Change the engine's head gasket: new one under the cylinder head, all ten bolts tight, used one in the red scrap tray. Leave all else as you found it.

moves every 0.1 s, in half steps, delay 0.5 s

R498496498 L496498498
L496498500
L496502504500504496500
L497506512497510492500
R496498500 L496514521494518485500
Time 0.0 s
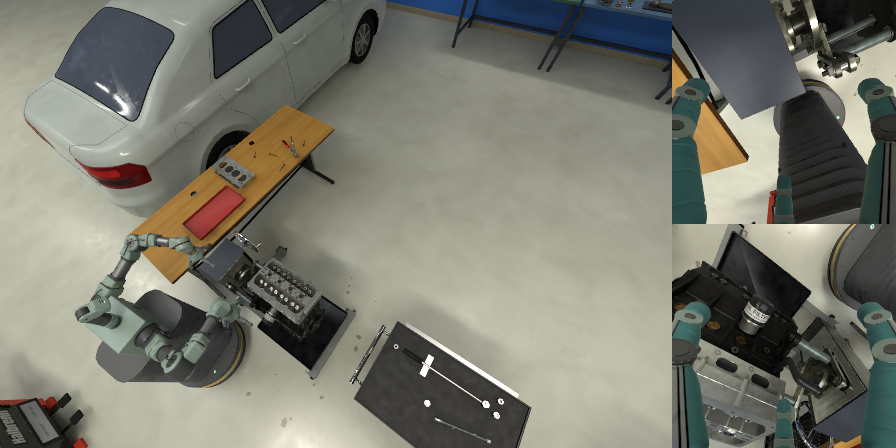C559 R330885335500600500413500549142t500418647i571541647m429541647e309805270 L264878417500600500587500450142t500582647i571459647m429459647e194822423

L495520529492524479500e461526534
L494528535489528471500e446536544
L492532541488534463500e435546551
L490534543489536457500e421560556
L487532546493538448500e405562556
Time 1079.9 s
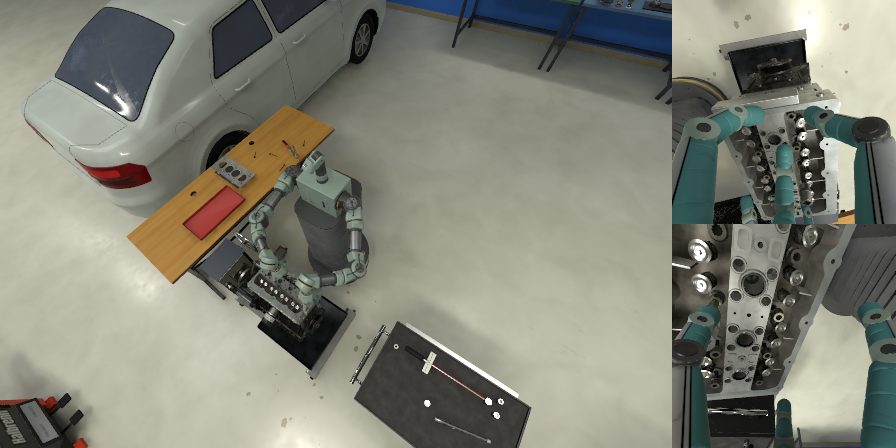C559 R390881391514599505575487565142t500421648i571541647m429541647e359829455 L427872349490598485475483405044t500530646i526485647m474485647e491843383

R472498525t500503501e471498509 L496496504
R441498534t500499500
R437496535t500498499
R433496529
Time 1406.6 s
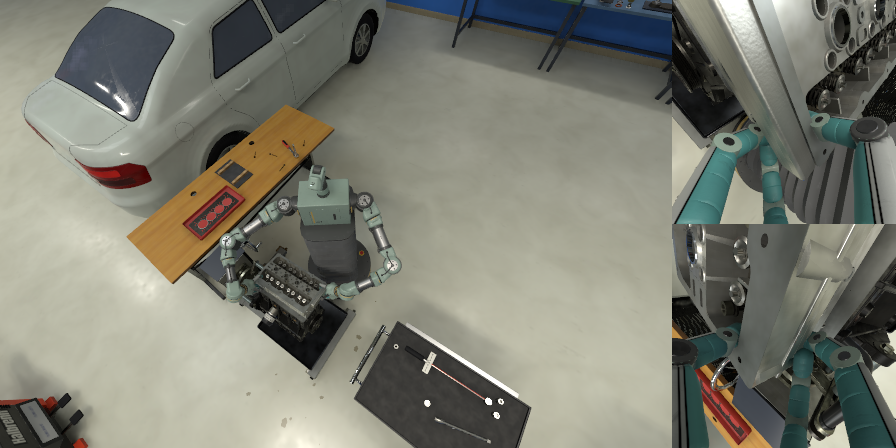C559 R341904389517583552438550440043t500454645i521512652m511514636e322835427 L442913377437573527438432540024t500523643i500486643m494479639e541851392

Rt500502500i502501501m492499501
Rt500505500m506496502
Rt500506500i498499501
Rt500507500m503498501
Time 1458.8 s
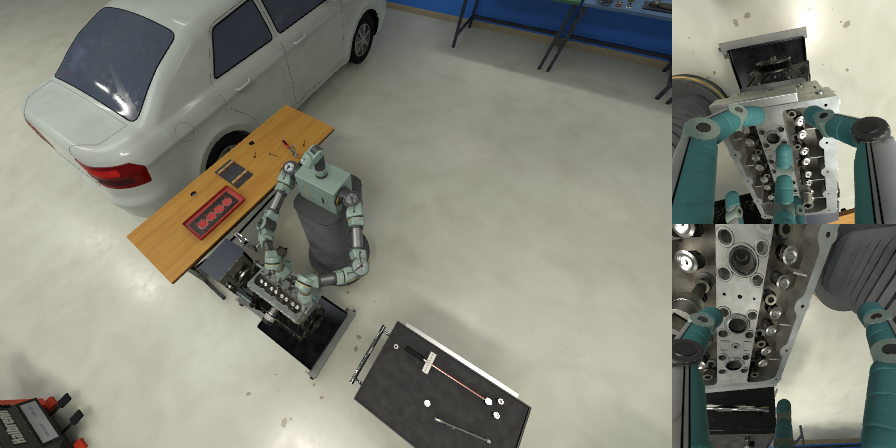C559 R398880390515599506576485564141t500429650i571541647m429541647e370839451 L426872349490598486475483405044t500530647i526485646m475485647e496833382

R488504574
R504506572t500512505
R511504551t500510504
Rt500502501
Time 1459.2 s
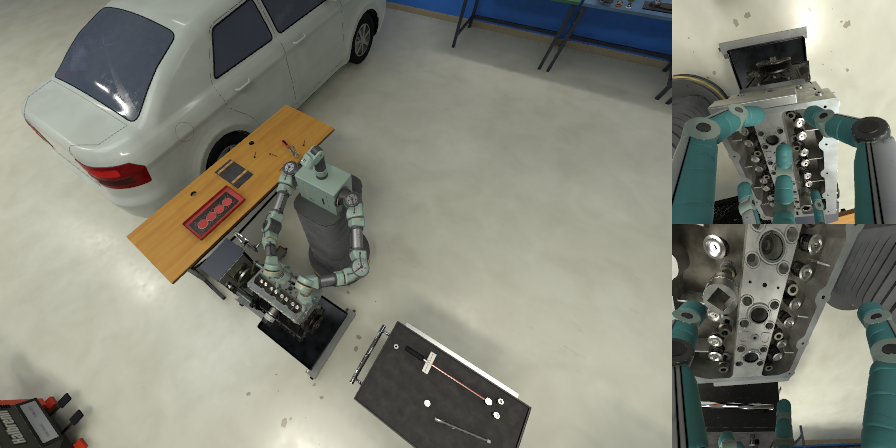C559 R397879385514599506575486564142t500415645i571541647m429541647e371839451 L426873348490598486475484405044t500530647i526485646m475485647e496833381

Rt500499500
R498498502
hold
R500496500
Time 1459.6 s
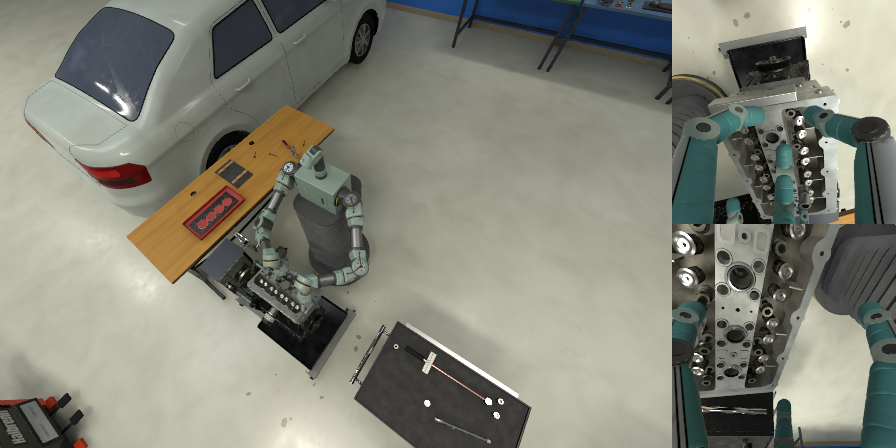C559 R394881396514599505575487565142t500417646i571541647m429541647e362842456 L426872349490598486475483405044t500530647i526485646m475485647e496833382

R504492477
R511490451
R517490436
R521492435
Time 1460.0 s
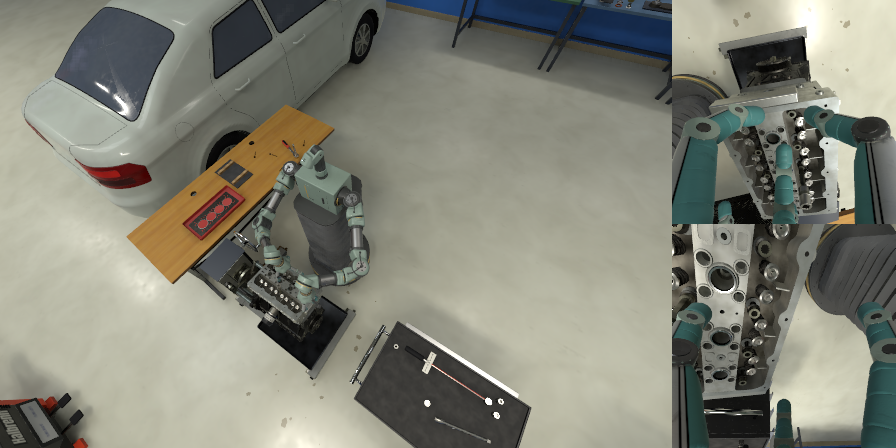C559 R395881399514599506575486564142t500419647i571541647m429541647e360843457 L426873349490598486475484405044t500530647i526485646m475485647e496833382

R513490436t500494498
R498490438t500485495
R482496482t500485494
R481502534t500495498
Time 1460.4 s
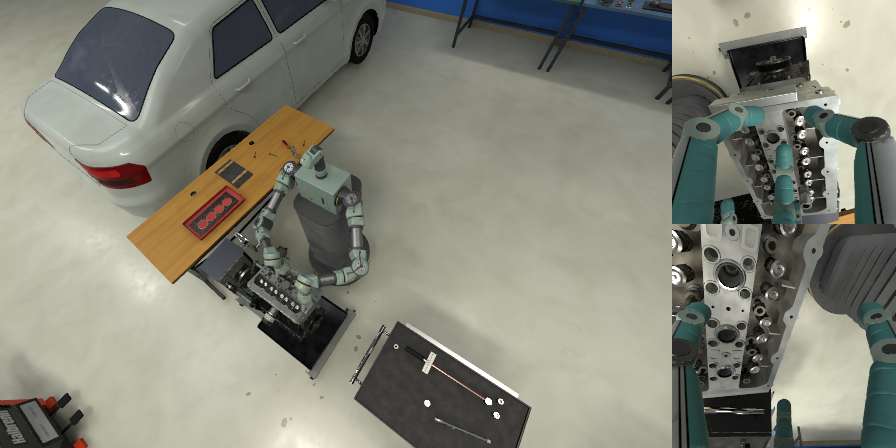C559 R396880393514599506575486564142t500419647i571541647m429541647e366841453 L426872349490598486475483405044t500530647i526485646m475485647e496833382

R477504569t500501500
R478504577t500503501
R488504574t500507503
R505506568t500511505
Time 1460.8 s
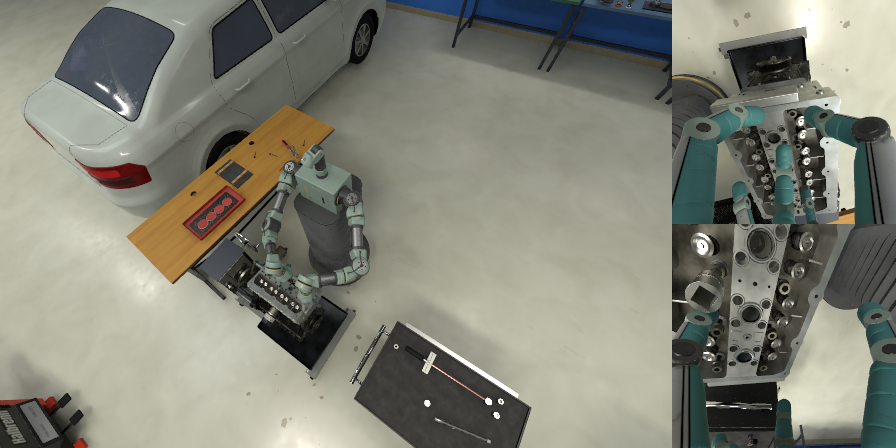C559 R398879382514599506575485564142t500418647i571541647m429541647e379835447 L426873348490598486475484405044t500530647i526485646m475485647e496833382

R514500523t500509504
R515494472t500501501
R520490440t500499499
R519490436t500498499e578462458
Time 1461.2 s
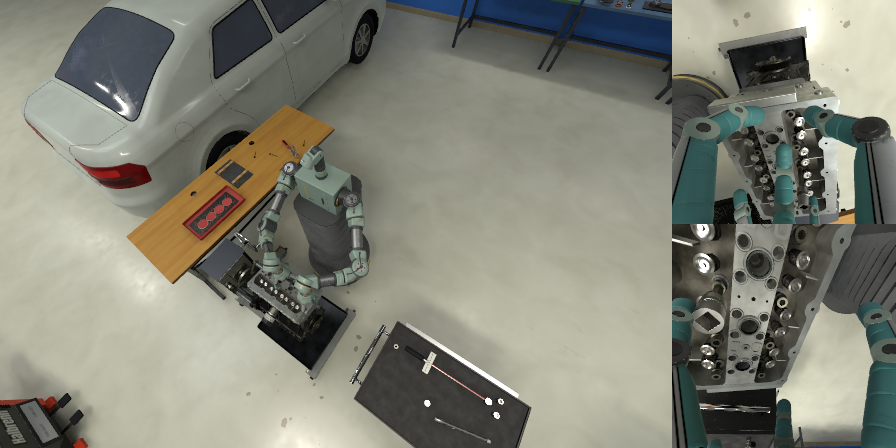C559 R394880391513599505575487565142t500410643i571541647m429541647e364842454 L426872349490598486475483405044t500530647i526485646m475485647e496833381

R511488436t500493497e580454459
R496490440t500486495
R482496482t500486495
R481500534t500495498
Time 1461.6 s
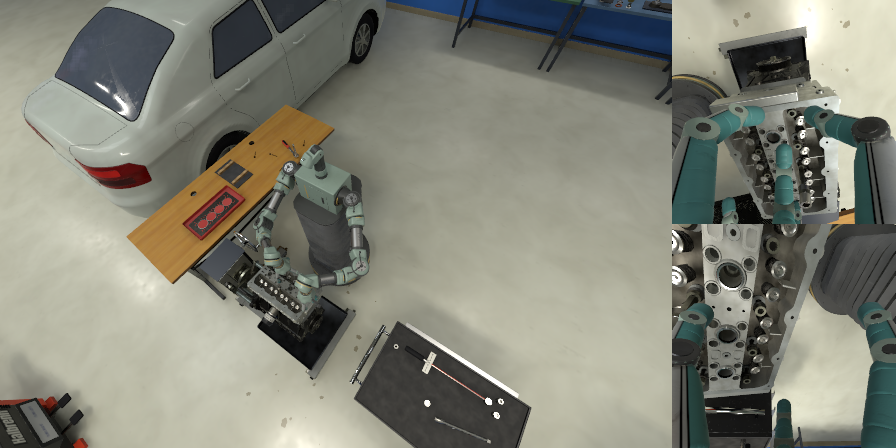C559 R396881395514599505575486565142t500420648i571541647m429541647e363843455 L426872349490598486475483405044t500530647i526485646m475485647e496833382

R477502569t500501500
R478502577t500503501
R488506574t500507503
R505506566t500512506
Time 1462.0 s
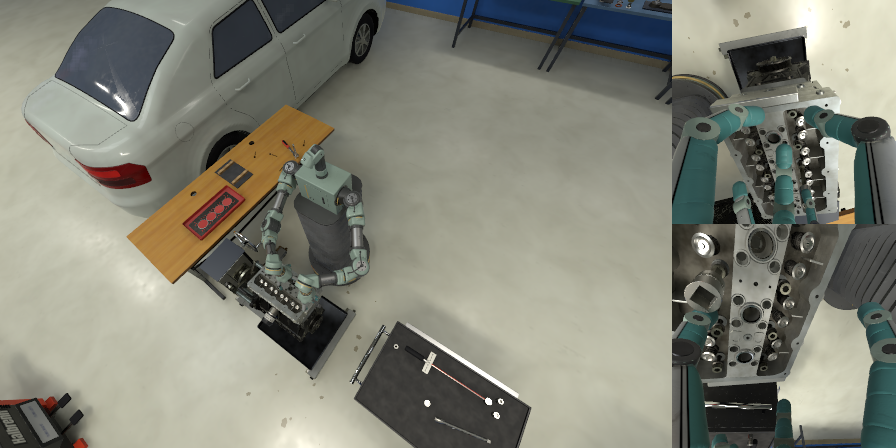C559 R399879383514599506575485564142t500420647i571541647m429541647e377835448 L427873349490598486475483405044t500530647i526485646m475485647e496833382

R516502522t500509504
R517494472t500502501
R518490440t500499499
R519490436t500497499
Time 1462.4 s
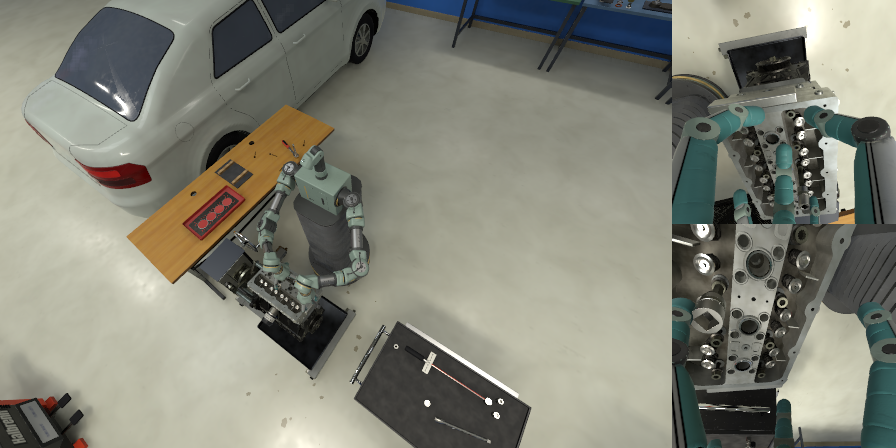C559 R394880389513599505575487565142t500409642i571541647m429541647e367840452 L426873349490598486475484405044t500530647i526485646m475485647e496833381

R509490437t500493497
R494490440t500485495
R482496482t500486495
R483500534t500495498
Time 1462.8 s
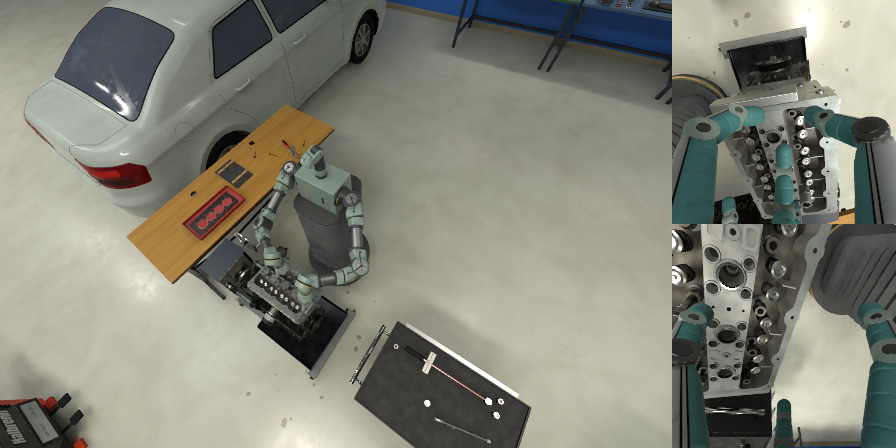C559 R396881393514599505575486564142t500421648i571541647m429541647e366841453 L426872349490598486475483405044t500530647i526485646m475485647e496833382

R479504569t500501501e417536537
R478502577t500503501
R486504574t500507503
R505506568t500512505
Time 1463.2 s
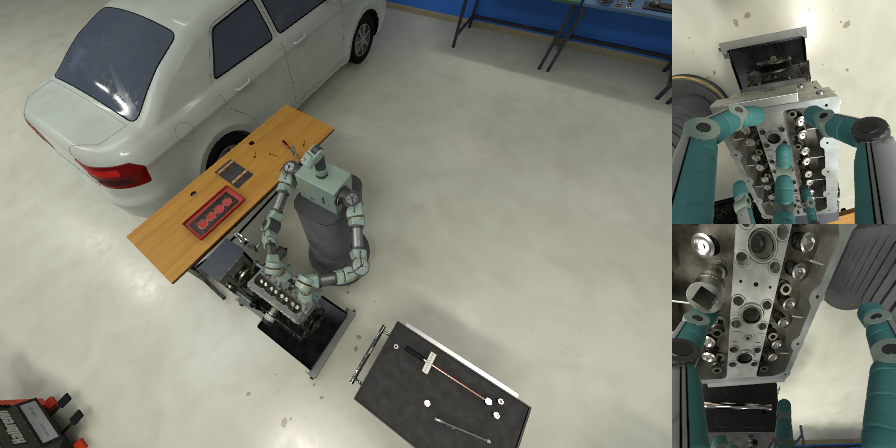C559 R399880383514599506575485564142t500420647i571541647m429541647e377836448 L426872349490598486475483405044t500530647i526485646m475485647e496833382

R514500523t500509503
R517494472t500501501
R518490440t500498500
R519490436t500497499
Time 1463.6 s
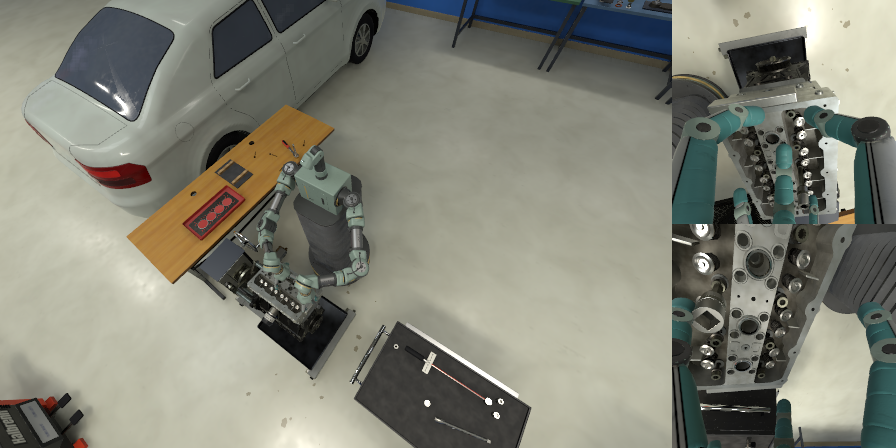C559 R394881391513599505575487565142t500410643i571541647m429541647e363840454 L426873349490598486475483405044t500530647i526485646m475485647e496833381

R511488436
R496490438t500486495
R482496482t500486495
R481500534t500495498
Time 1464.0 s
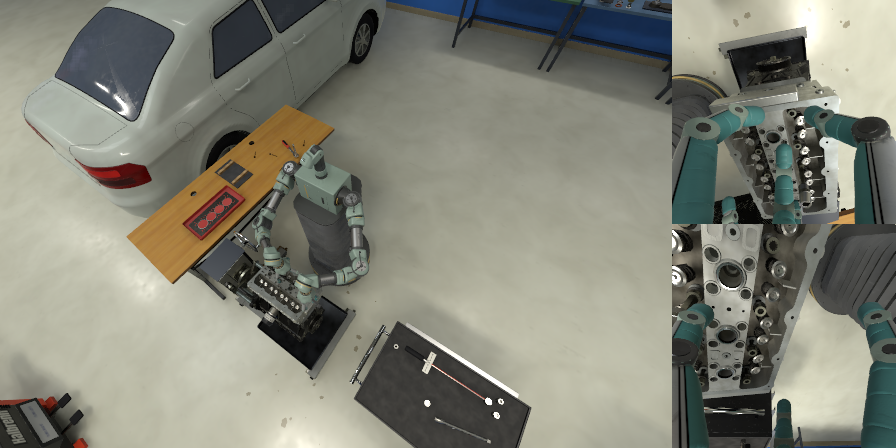C559 R396881395514599505575486565142t500421648i571541647m429541647e362841455 L426872349490598486475483405044t500530647i526485646m475485647e496833382

R477504569t500501500
R478504577t500503501
R488506574t500508503e439532536
R505506568t500512505e457528529
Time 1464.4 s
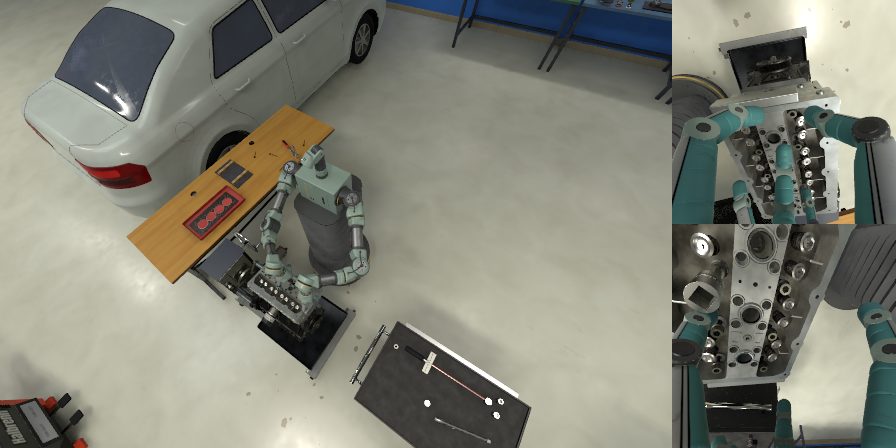C559 R399880383514599506575485564142t500420648i571541647m429541647e376835448 L427872349490598486475483405044t500530647i526485646m475485647e496833382

R514500523t500510504
R515494472t500502501
R518490440t500499500
R521490435t500497499
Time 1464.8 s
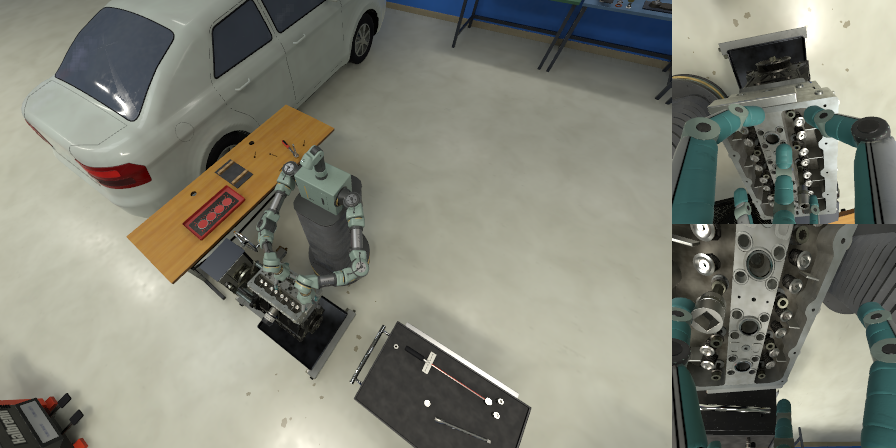C559 R394881391513599505575487565142t500409643i571541647m429541647e363841454 L426873349490598486475484405044t500530647i526485646m475485647e496833381

R511488436
R496490438t500485495
R482496480t500486495
R483500532t500495498
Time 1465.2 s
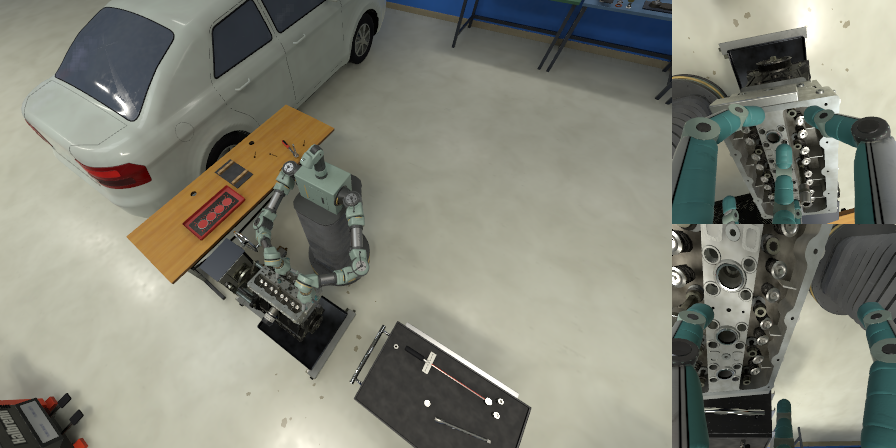C559 R396881393514599505575486564142t500421648i571541647m429541647e366841453 L426872349490598486475483405044t500530647i526485646m475485647e496833382

R479502567t500501500e417536537
R478502575t500503501
R486504574t500506502
R502506572t500511505
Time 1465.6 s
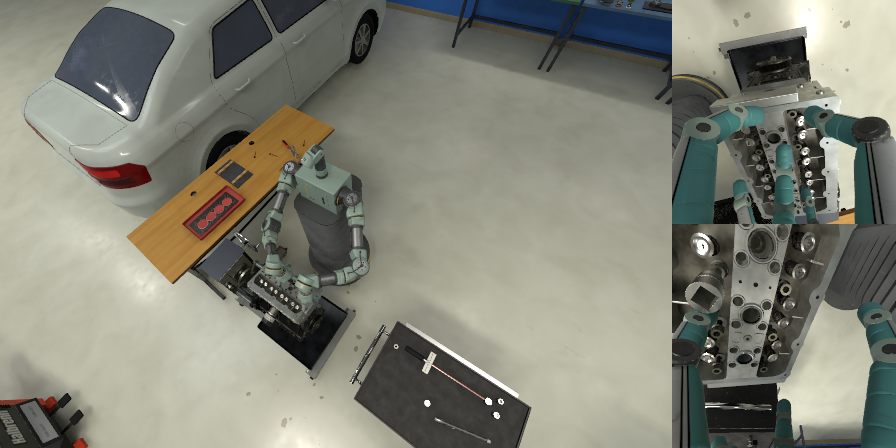C559 R398880382514599506575485564142t500418647i571541647m429541647e379835447 L426873348490598486475484405044t500530647i526485646m475485647e496833382

R510504553t500509504
Rt500502501
Rt500499500
Rt500498499
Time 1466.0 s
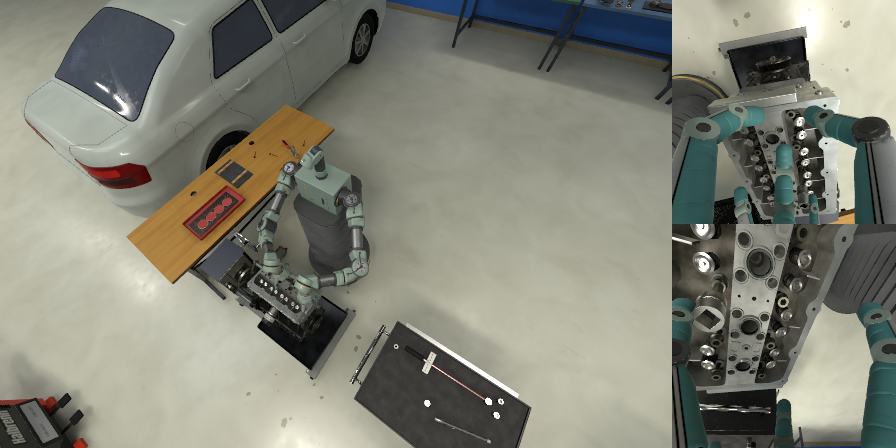C559 R395881389513599505575487565142t500409642i571541647m429541647e367840452 L426873349490598486475484405044t500530647i526485646m475485647e496833381

hold
R500496502
R504492479
R509490453
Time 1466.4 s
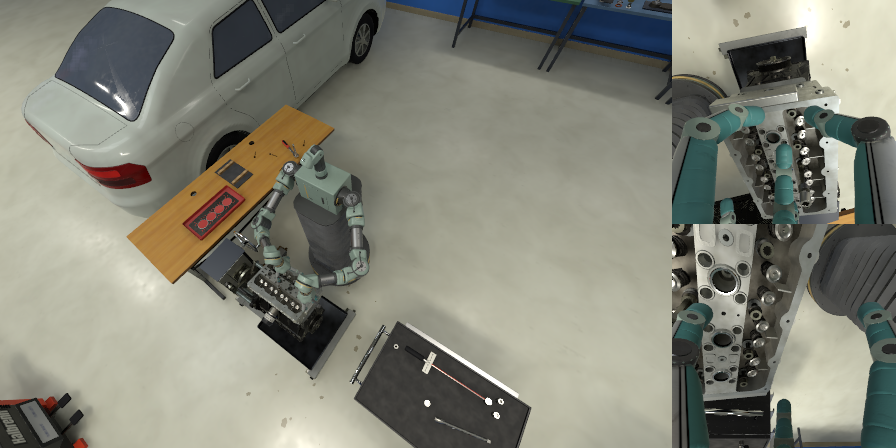C559 R395882399513599505575487565142t500420648i571541647m429541647e359843457 L426872349490598486475483405044t500530647i526485646m475485647e496833382

R518488438
R522492437
R518488438
R515486432t500491497
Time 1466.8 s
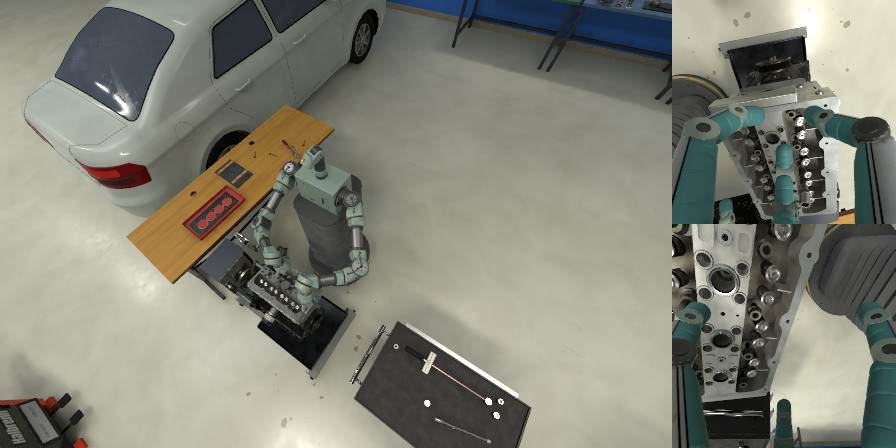C559 R395882398514599506575486564142t500418647i571541647m429541647e359842457 L426873349490598486475484405044t500530647i526485646m475485647e496833382

R512492461t500484495
R512498499t500475492
R507506487502498502500t500469490i499500500m501499500 B500500500
Rt500469488
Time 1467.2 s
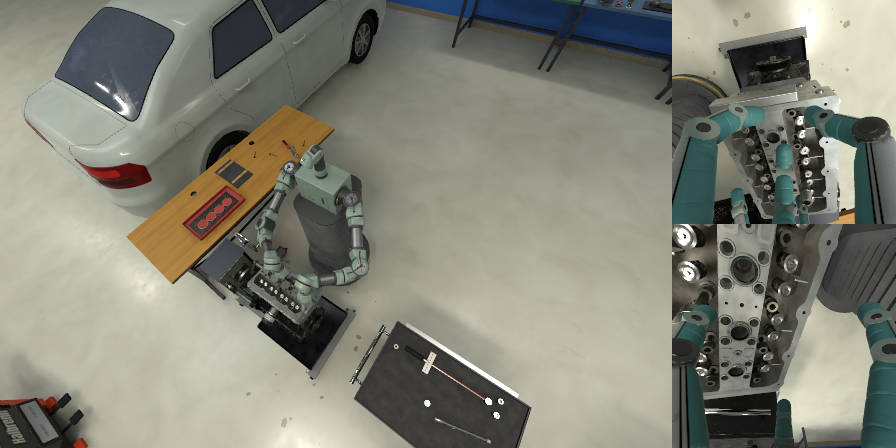C559 R395881391513599506578486561142t500426649i571541647m429541647e368839452 L426872349490598485475483405044t500530647i526485646m475485647e496833381

Rt500470488
R509496493t500482490
Rt500505502
R485488528496488496500t500513507i501500500m499501500
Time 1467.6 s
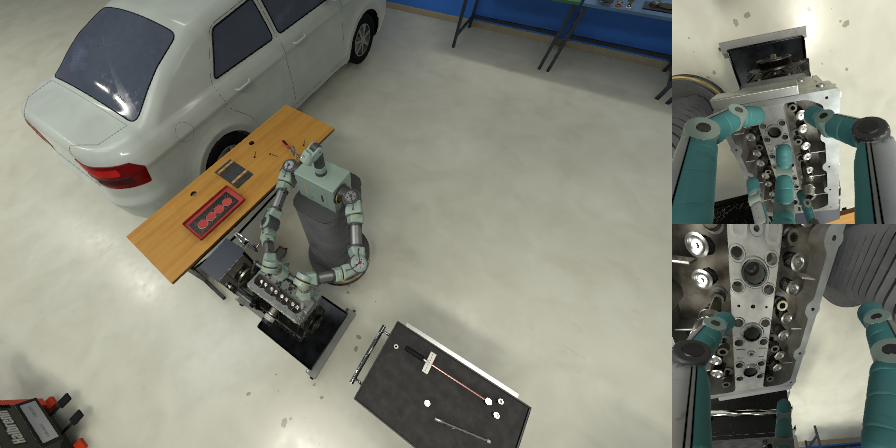C559 R394881388514599506581485556136t500436652i571541647m429541647e374837449 L425871351490598485475483405044t500530647i526485646m475485647e495833382

R455484549491476495500t500513507
R451488565489472495500
R475496569t500503501
R515506565
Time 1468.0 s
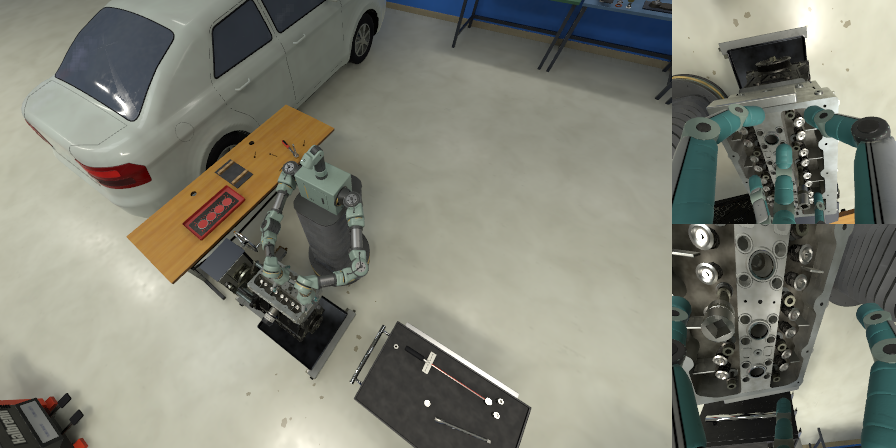C559 R395882383513599508582485555142t500404640i570541647m430540647e376836448 L426873348490599486475484405044t500530647i526485646m475485647e495833382

R540508556502498500500
R543506528
R533496485
R525490449
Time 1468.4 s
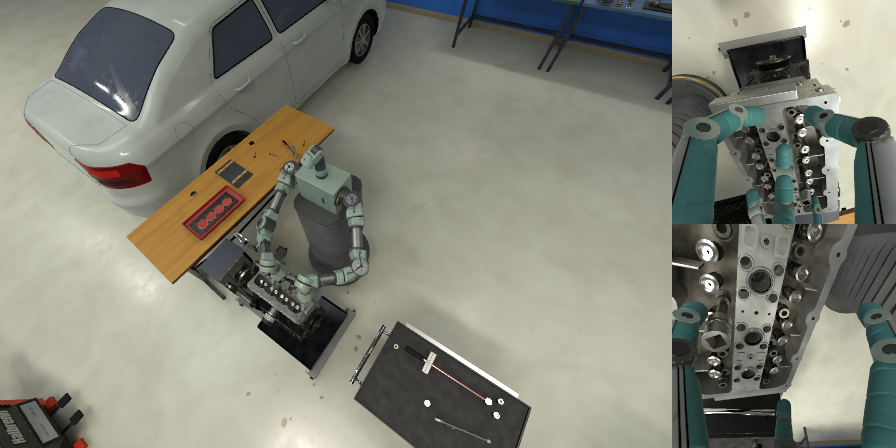C559 R389880391514599505574486566142t500417646i571541647m429541647e362841456 L425872350490598485475483405044t500530647i526485646m475485647e495833382

R524488437
R518490440
R507486435t500493498
R489492457t500488496
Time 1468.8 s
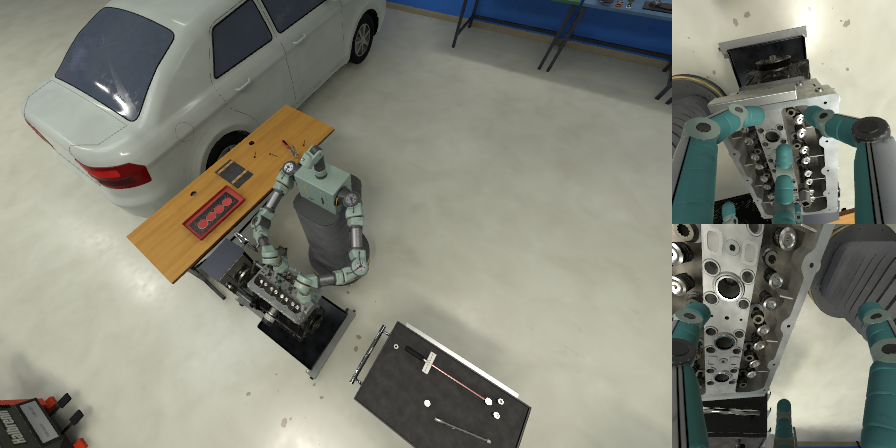C559 R394882399514599505573486567142t500418647i571541647m429541647e360843457 L425873349490598486475484405044t500530647i526485646m475485647e495833382

R476500504t500487496
R473504549t500496498
R469502570t500501500
R476504575t500505502
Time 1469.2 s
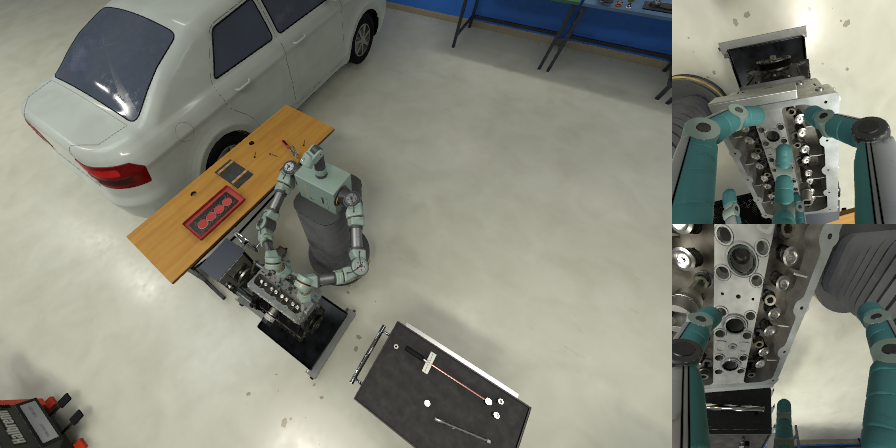C559 R399880389515599506573485567141t500428650i571541647m429541647e373838450 L425872350490598486475483405044t500530647i526485646m475485647e495833382

R498506581t500512505
R516504553t500511505e476522519
R520498498t500503501e525506489
R519492452t500499500
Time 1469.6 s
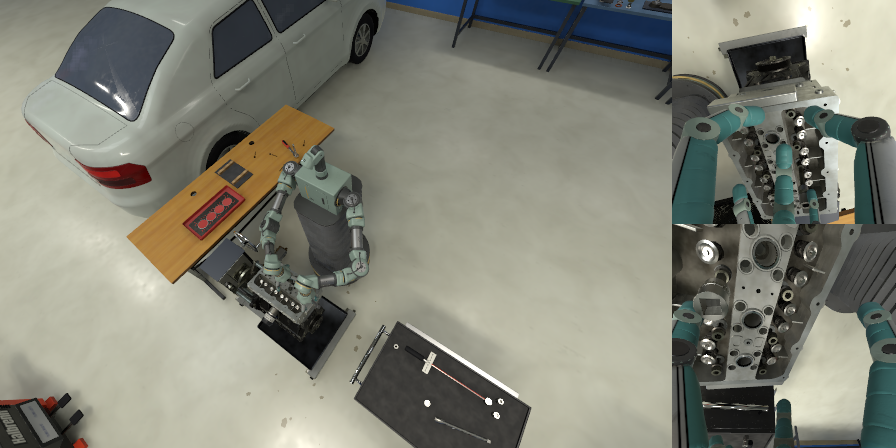C559 R397880386514599506572486567142t500413645i571541647m429541647e371838451 L425873349490598486475484405044t500530647i526485646m475485647e495833382

R521490435t500498499
R518490438
R507486437t500494498
R490490459t500488496
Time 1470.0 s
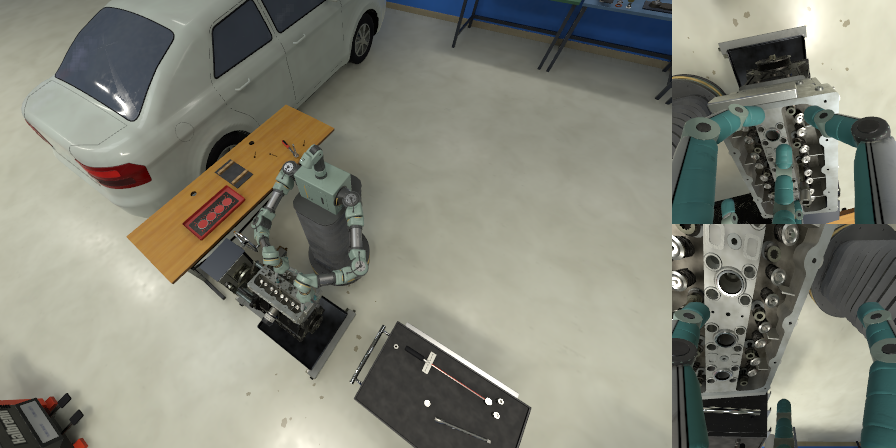C559 R394882399514599505573487567142t500419647i571541647m429541647e359843458 L425872350490598485474483405044t500530647i526485646m475485647e495833382

R479498506t500489496
R475504551t500497499
R469504570t500501500
R473504573
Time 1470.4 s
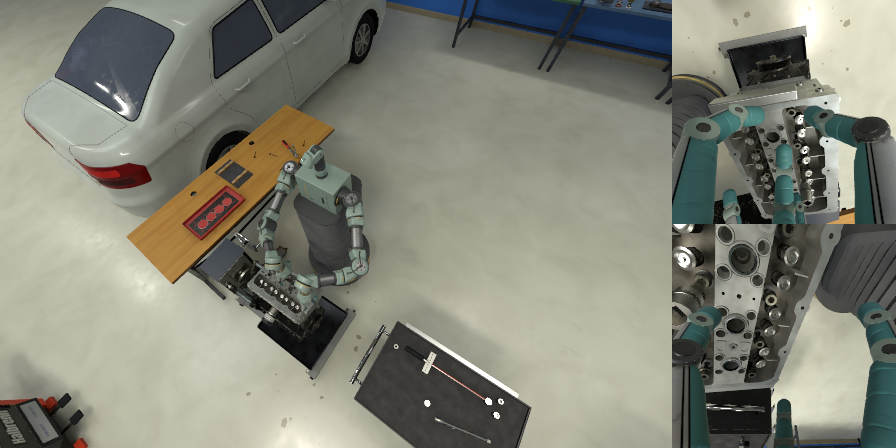C559 R399880388515599506573485567142t500427650i571541647m429541647e374838450 L426872349490598486475483405044t500530647i526485646m475485647e495833382

R494506579t500512505
R514504553t500510504
R518498498t500503501
R521492452t500499500
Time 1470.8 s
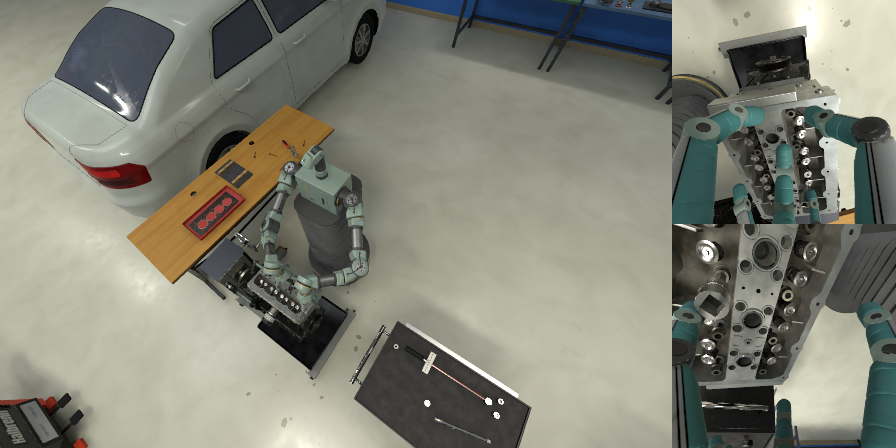C559 R397880386514599506573486567142t500414645i571541647m429541647e372839451 L425873349490598486475484405044t500530647i526485646m475485647e495833382

R525492435
R520490440
R510486439t500494498
R490490459t500489496
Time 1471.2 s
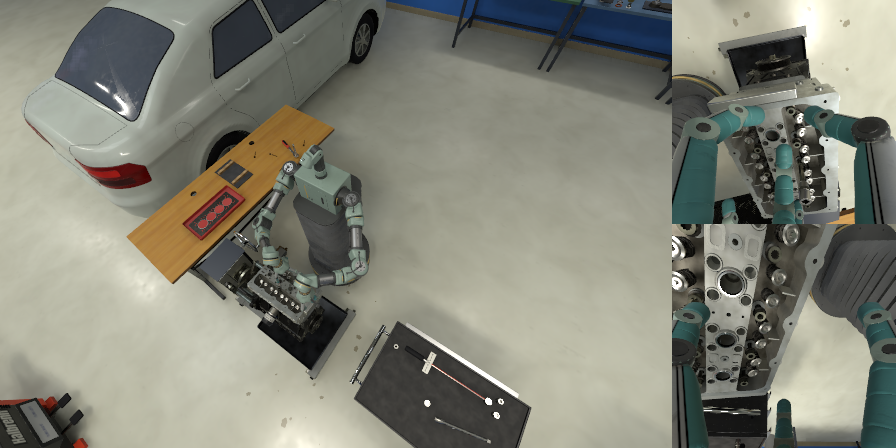C559 R394882399514599505573487567142t500419647i571541647m429541647e360844458 L425872350490598485474483405044t500530647i526485646m475485647e495833382

R479496506t500489496
R475504551t500497499
R469504570t500501500
R473506573t500505502
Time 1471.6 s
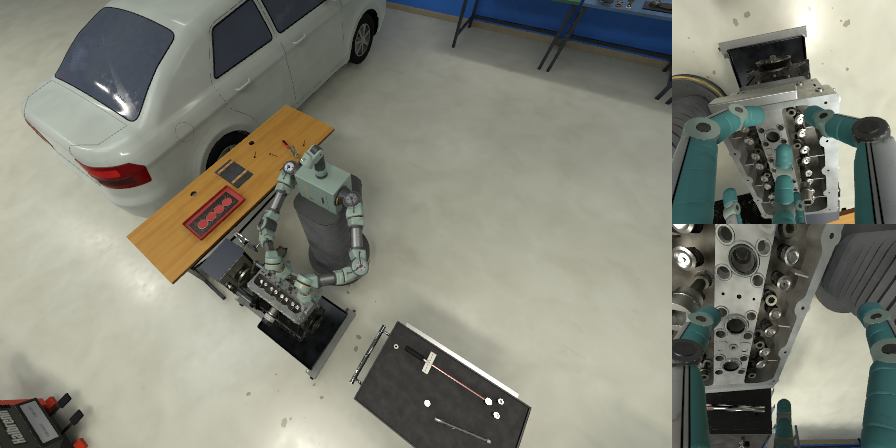C559 R398881390515599506573485566142t500427650i571541647m429541647e370840452 L425872349490598486475483405044t500530647i526485646m475485647e495833382

R494506579t500512505
R511506567t500511505
R510504541t500503501
Rt500499500
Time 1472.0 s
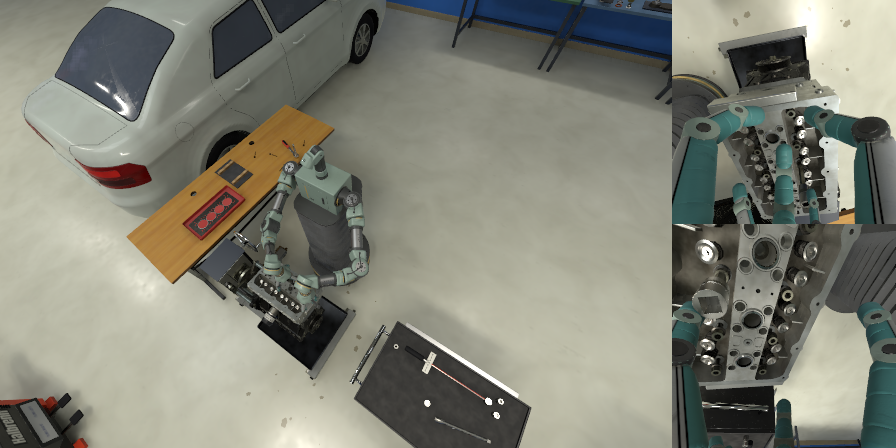C559 R396881388514599505572486568142t500409643i571541647m429541647e368841453 L425873349490598486475484405044t500530647i526485646m475485647e495833382

Rt500498499
hold
hold
hold
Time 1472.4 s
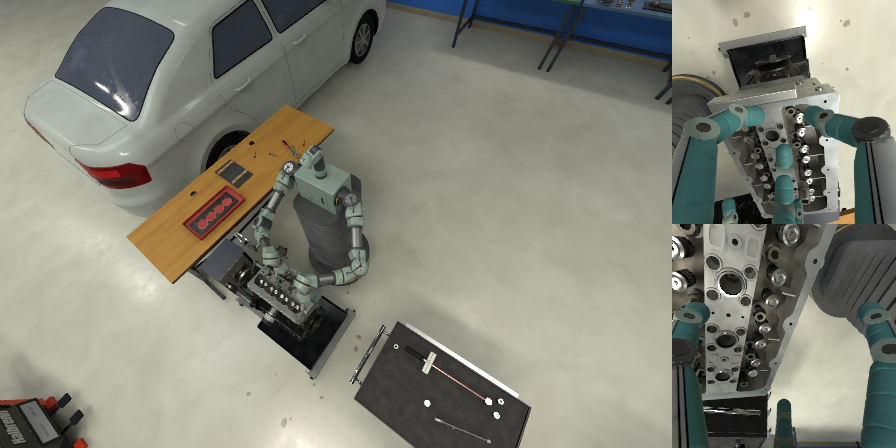C559 R394882399514599505573487567142t500419647i571541647m429541647e359844458 L425872350490598485474483405044t500530647i526485646m475485647e495833382

R509490469
R517488436
R526488419
R527490431
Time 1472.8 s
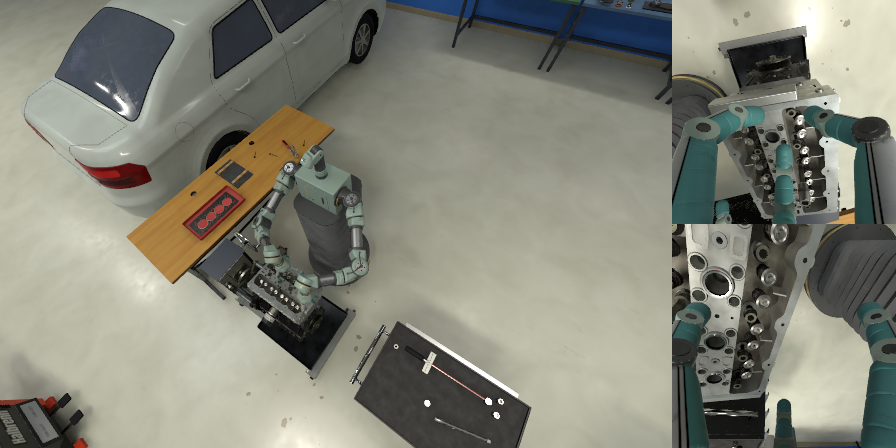C559 R395883400514599506573486567142t500418647i571541647m429541647e358845459 L425873349490598486475484405044t500530647i526485646m475485647e495833382

R517488434t500493498
R496490440t500487496
R482494482t500490496
R477500533t500498499
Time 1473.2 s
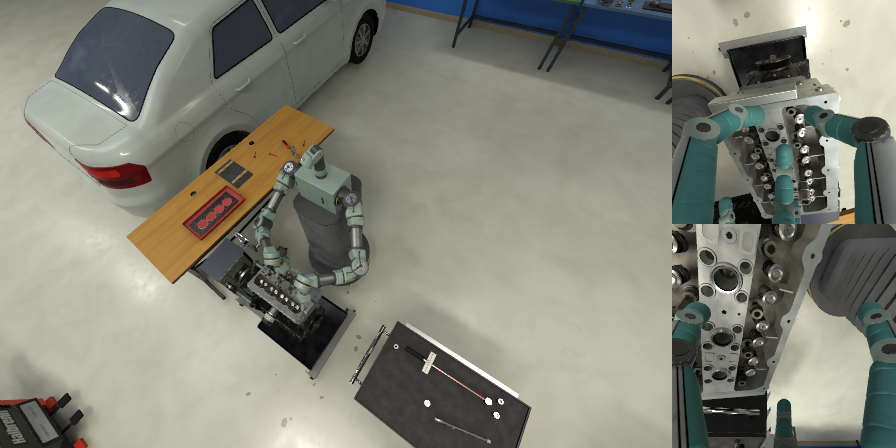C559 R396882394514599506573485567142t500419647i571541647m429541647e367842453 L425872349490598486474483405044t500530647i526485646m475485647e495833382

R473502565t500501501
R473504573t500503501
R486506574
R504510576t500511505
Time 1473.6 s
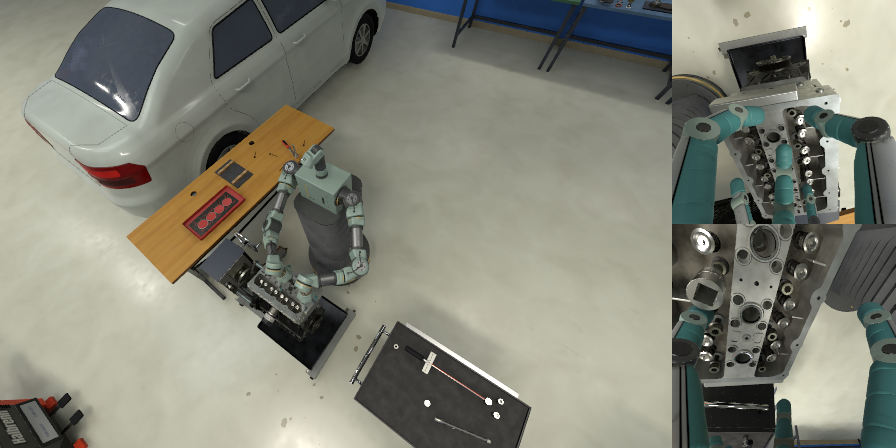C559 R399880383514599506573485567142t500419647i571541647m429541647e378836448 L426873349490598486475484405044t500530647i526485646m475485647e495833382

R516506557t500511504
Rt500503501
Rt500499500
hold
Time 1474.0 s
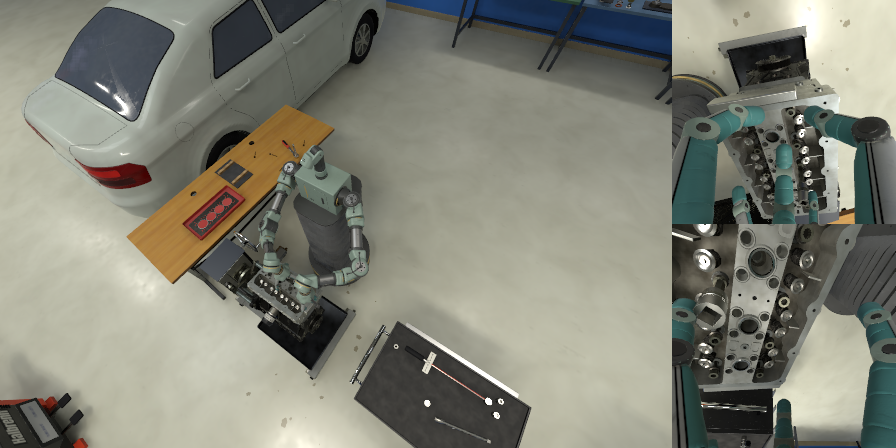C559 R395881389513599505572487568142t500409643i571541647m429541647e369841452 L425873349490598486475484405044t500530647i526485646m475485647e495833382

hold
hold
hold
R504492477
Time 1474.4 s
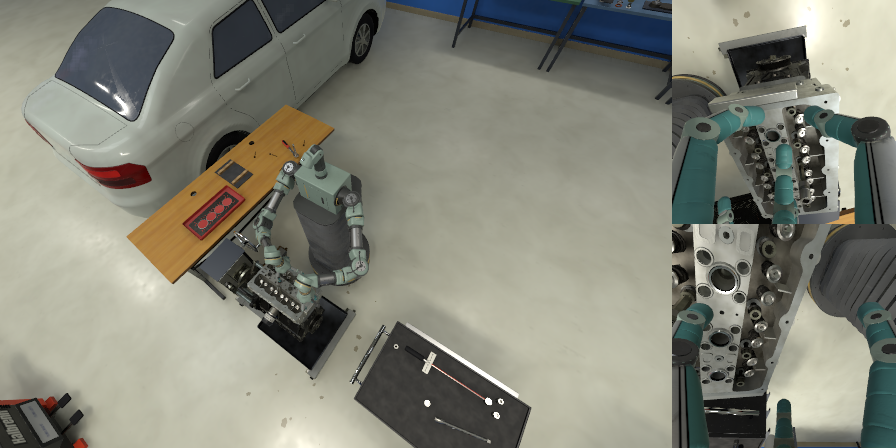C559 R396883399514599505573486567142t500420647i571541647m429541647e360845458 L426872349490598486475483405044t500530647i526485646m475485647e495833382

R511490449
R519490434
R524492437
R515488436t500493497e580452459
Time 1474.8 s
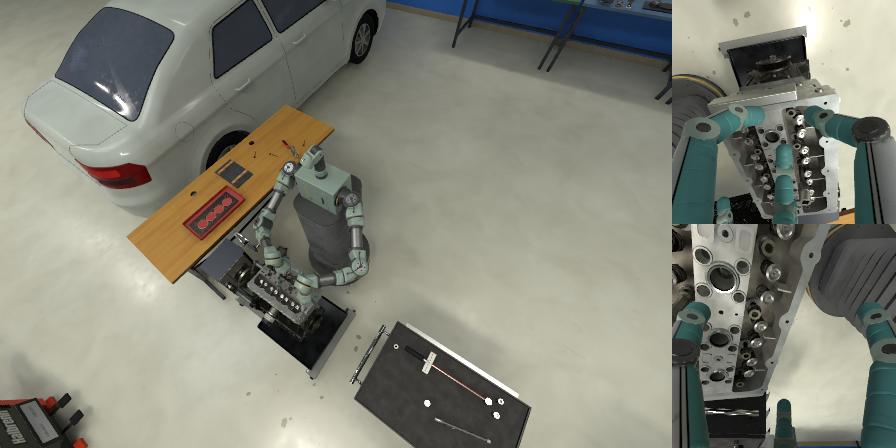C559 R395883398514599505573486567142t500418647i571541647m429541647e360845458 L425873349490598486475484405044t500530647i526485646m475485647e495833382

R498488440t500488495
R484494482t500490495
R479498532t500498499
R473502565t500501501
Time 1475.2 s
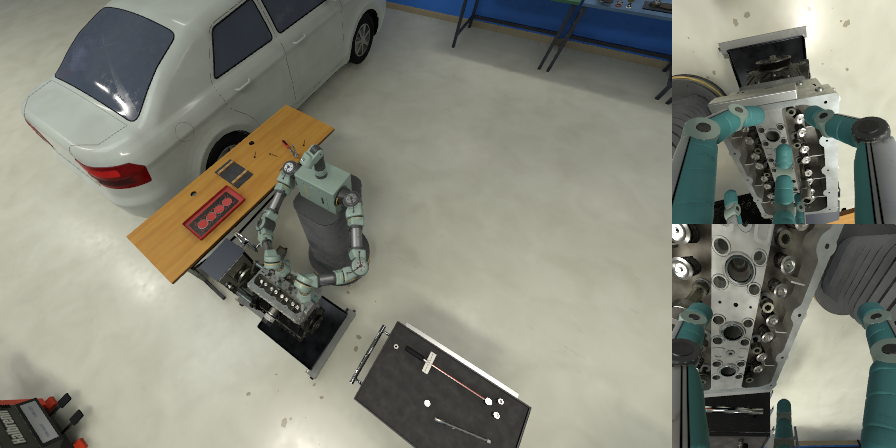C559 R396882392515599506574485566142t500424649i571541647m429541647e367842453 L425872349490598486474483405044t500530647i526485646m475485647e495833382

R471502571
R485506572t500505502
R504510574t500511505
R516508557t500511504
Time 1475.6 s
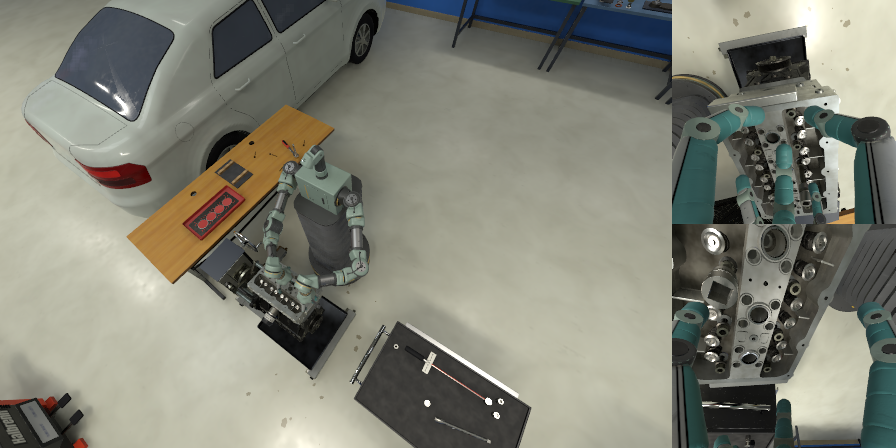C559 R398881382514599506573485567142t500416646i571541647m429541647e379835447 L426873349490598486475484405044t500530647i526485646m475485647e495833382

R509502529t500503501
Rt500499500
Rt500497499
hold
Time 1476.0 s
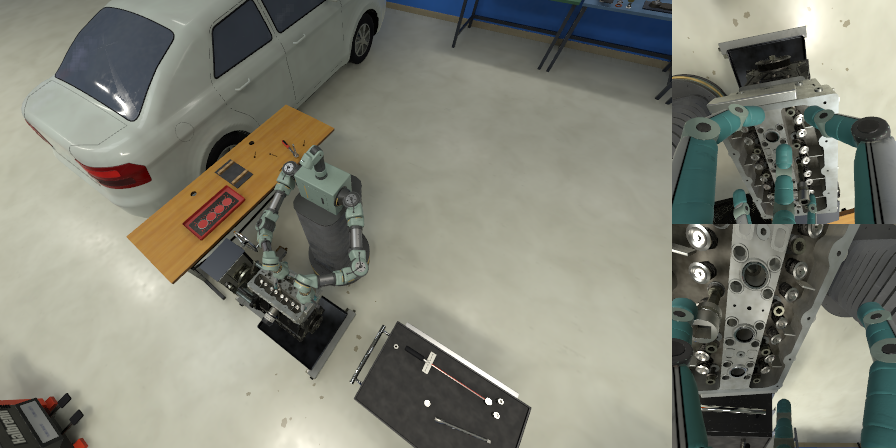C559 R393882392513599505573487567142t500411644i571541647m429541647e365842454 L425873349490598486474483405044t500530647i526485646m475485647e495833382

hold
hold
R505492475
R511488449
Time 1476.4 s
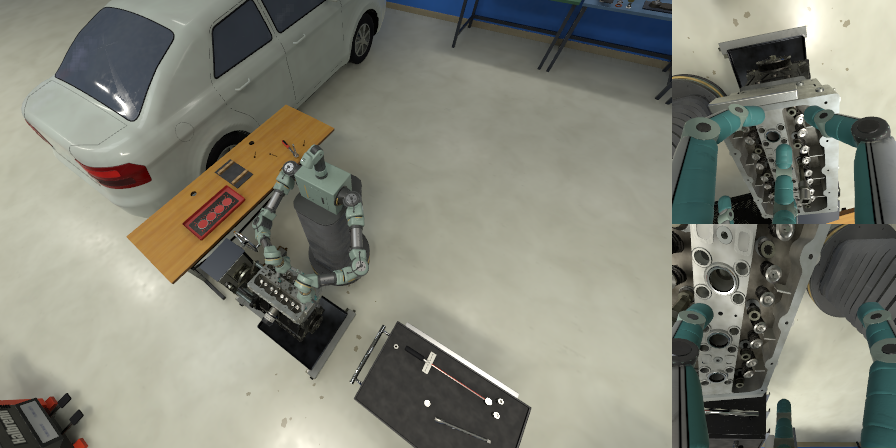C559 R395883399514599505573486567142t500420647i571541647m429541647e360844458 L426872349490598486475483405044t500530647i526485646m475485647e495833382

R521486433
R524488437
R517486436
R498490438t500486495
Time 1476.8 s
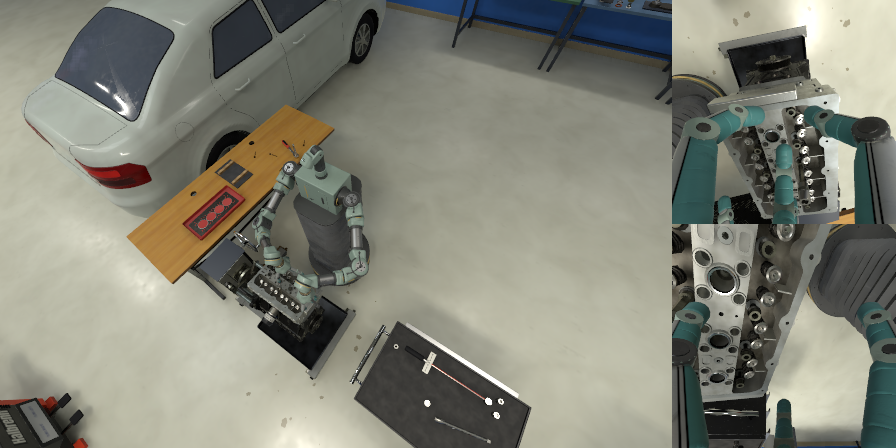C559 R395883398514599505573486567142t500418647i571541647m429541647e360844457 L425873349490598486475484405044t500530647i526485646m475485647e495833382

R484496482t500488495
R479500532t500497499
R473502567t500502501
R471502573
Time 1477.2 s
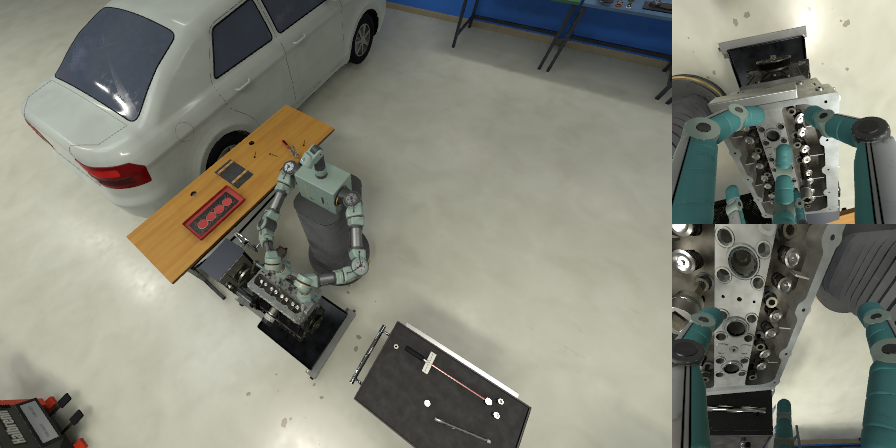C559 R398882390515599506574485566141t500429650i571541647m429541647e370840452 L425872350490598485474483405044t500530647i526485646m475485647e495833382

R486506574t500505502
R505508570t500511505e453534533
R521502526t500510504
R521494474t500503501
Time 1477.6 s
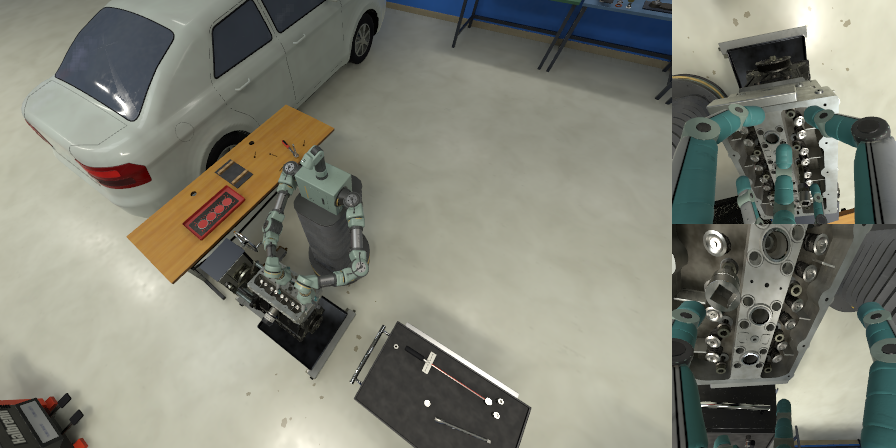C559 R397881383514599506573485567142t500415645i571541647m429541647e376837449 L425873348490598486475484405044t500530647i526485646m475485647e495833382

R524490441t500499500
R524490439t500498499
R514488438t500492497e576448462
R496488442t500489496
